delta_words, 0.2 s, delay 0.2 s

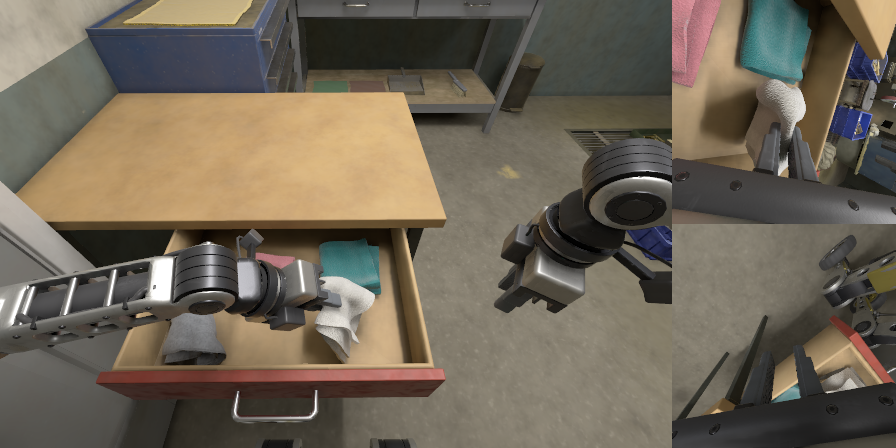R 239 378 201, -6 100 4, -48 0 -87, 24. L -11 437 218, 61 75 24, 77 -64 4, 11. Base. Head 0 49. Camera 1229, 0 75 66, 100 0 0

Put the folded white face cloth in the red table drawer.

L left 24 down 21 tipright 2 close 4 B500500500 E499501
